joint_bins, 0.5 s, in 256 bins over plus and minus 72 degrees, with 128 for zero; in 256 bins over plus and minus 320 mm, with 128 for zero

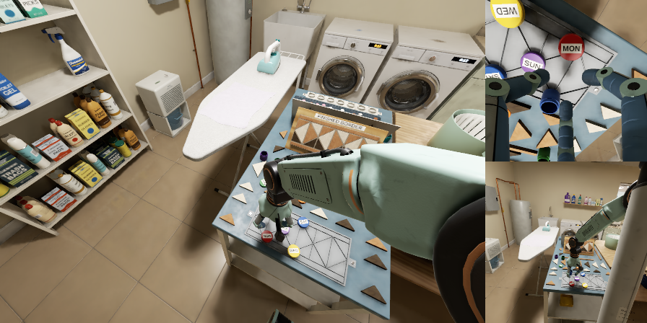R joints -47 21 113 -12 39 -41, 282 324 80, 0 0 -100, -12 99 0, 43, tips 0 -30 146, 26 15 146, -26 15 146. Torso joints 202. Base. Camera 37 255 665, 51 38 -77, 60 -80 0

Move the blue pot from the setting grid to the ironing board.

135 138 107 132 138 125 85 128 126 129 130 129 129 126 129 129 128 128 128 128
